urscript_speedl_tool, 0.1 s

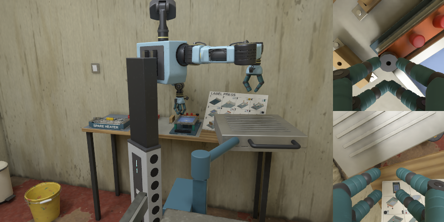R 482 211 1299, 0 100 0, -85 0 53, 21, tips 19 -18 131, 19 18 131, -19 18 131, -19 -18 131. L 98 481 1824, 0 100 0, 57 0 -82, 17, tips 18 17 129, 19 -17 130, -19 -5 126, -19 4 126. Base. Camera 1426, 0 25 97, 100 2 0

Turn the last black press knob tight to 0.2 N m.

speedl(in_tool([0.000, 0.000, 0.000, 0.00, 0.00, 0.00]), a=5) # right
rq_move(209) # right
set_thumb([0.000, 0.000, 0.000]) # right
set_index([0.000, 0.000, 0.000]) # right
set_middle([0.000, 0.000, 0.000]) # right
set_ring([0.000, 0.000, 0.000]) # right
speedl(in_tool([0.002, -0.041, -0.001, 0.00, -0.02, 2.07]), a=5) # left
rq_move(249) # left
set_thumb([0.000, 0.000, 0.000]) # left
set_index([0.000, 0.000, 0.000]) # left
set_middle([0.000, 0.000, 0.000]) # left
set_ring([0.000, 0.000, 0.000]) # left
set_base([0.000, 0.000, 0.00])
